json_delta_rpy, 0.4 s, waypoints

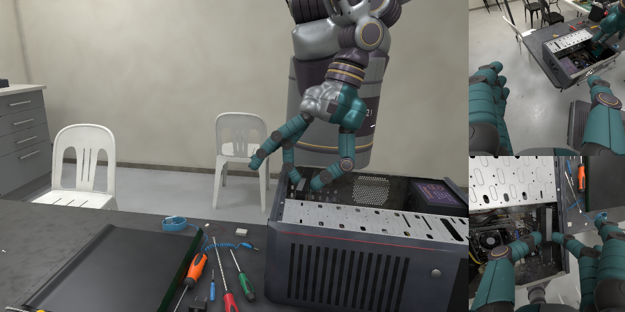R 347 -505 190, -6 -32 -94, -79 -56 24, 21, tips 0 -27 231, 37 124 232, 0 22 232, -37 138 227. L 622 -4 386, 20 -82 -54, -97 -23 -1, 202, tips 0 120 232, 37 -117 234, 0 -117 234, -37 -117 234. Camera 852 -1088 489, -77 56 -31, 58 81 2

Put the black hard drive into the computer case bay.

{"right": {"position": {"x": 1.5, "y": -3.1, "z": -18.4}, "rotation": {"roll": 0.4, "pitch": -0.3, "yaw": 0.0}, "grip": 0.03, "thumb": {"thumb_x": 0.0, "thumb_y": 18.0, "thumb_z": -7.0}, "index": {"index_x": 0.0, "index_y": 0.9, "index_z": 0.0}, "middle": {"middle_x": 0.0, "middle_y": -21.2, "middle_z": -8.3}, "ring": {"ring_x": 0.0, "ring_y": 4.2, "ring_z": -2.9}}, "left": {"position": {"x": 0.1, "y": 0.5, "z": 0.3}, "rotation": {"roll": -0.1, "pitch": 0.0, "yaw": -0.1}}}
